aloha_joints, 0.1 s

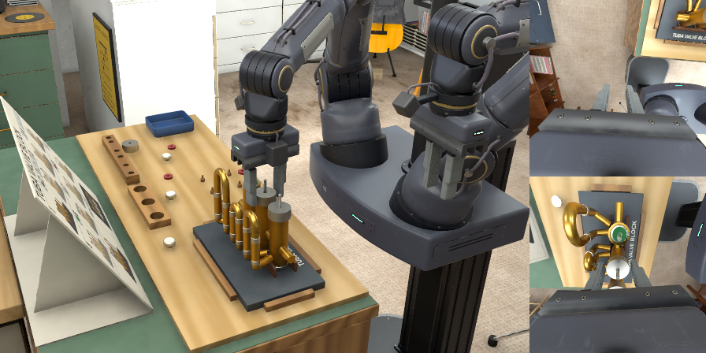R joints -67 54 -39 78 16 70 114, 422 115 1009, 0 0 -100, -99 -12 0, 46. L joints -27 -20 -31 106 -30 91 -3, 267 377 1125, -1 0 -100, 0 -100 0, 29. Torso joints 514. Base. Camera 856 996 1583, -39 -79 -48, -90 44 1
[-0.478, -0.357, -0.539, 1.849, -0.531, 1.590, -0.047, 0.26, -1.167, 0.938, -0.687, 1.354, 0.279, 1.220, 1.982, 0.42, 0.514, 0.000, 0.000, 0.000]

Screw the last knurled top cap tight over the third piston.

[-0.478, -0.357, -0.539, 1.849, -0.531, 1.590, -0.048, 0.26, -1.168, 0.932, -0.690, 1.350, 0.276, 1.230, 1.983, 0.48, 0.514, 0.000, 0.000, 0.000]
